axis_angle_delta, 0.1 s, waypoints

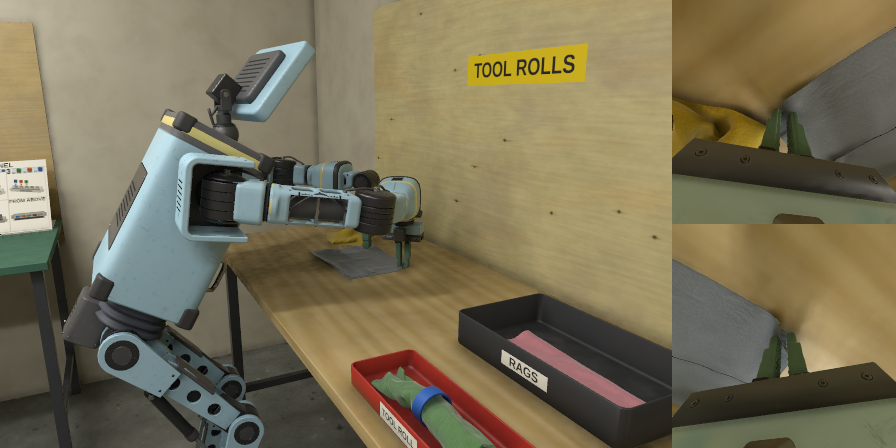R 605 -92 14, 2 1 -100, 70 -71 1, 11. L 599 138 14, 0 0 -100, -69 -72 0, 10. Base. Camera -137 -1403 501, 37 90 -24, 92 -38 -2

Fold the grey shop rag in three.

right position: -0.2 0.1 -0.4; rotation: -0.28 0.87 0.41 0.7; gripper: 0.6
left position: -0.1 -0.1 -0.4; rotation: -0.08 0.71 -0.70 0.8; gripper: 0.5
base: 0.0 0.0 0.0
